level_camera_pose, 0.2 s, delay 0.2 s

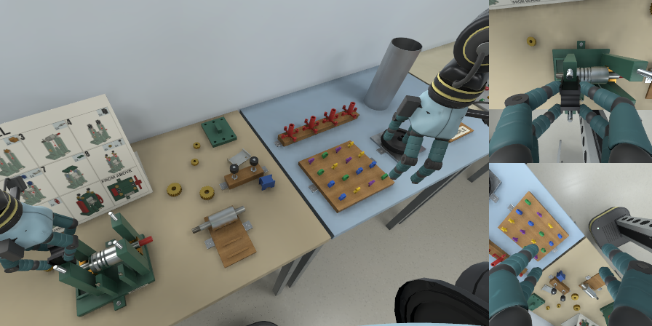R 305 355 303, 0 100 0, -24 0 -97, 83, tips 19 -50 131, 19 50 131, -19 50 131, -19 -50 131. L -345 447 150, -2 100 0, 90 1 43, 19, tips 18 17 130, 19 -18 131, -19 -18 130, -19 18 130. Base. Camera 1485, 0 78 62, 100 0 0
R576589326500600500476500403083t500500500i500500500m500500500r500500500 L414612288498600500590501543019t500500500i500500500m500500500r500500500 B500500500

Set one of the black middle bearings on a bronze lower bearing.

R576589326500600500476500403084 L414624288499600500590501543005t500470483i500547461m500546462r500455464
